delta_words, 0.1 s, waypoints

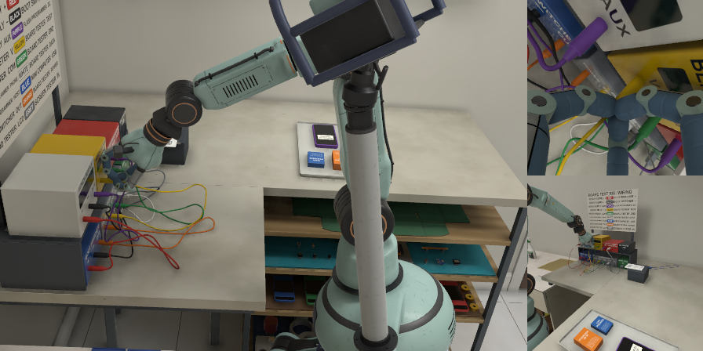R -285 679 1096, -61 79 2, -36 -30 88, 0, tips 0 -7 133, 6 4 130, -7 7 133. Base. Camera 1683, 3 51 86, 100 -6 0

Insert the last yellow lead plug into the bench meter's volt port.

R tipleft 1 close 1t500496497i502500498m500497494 B500500500
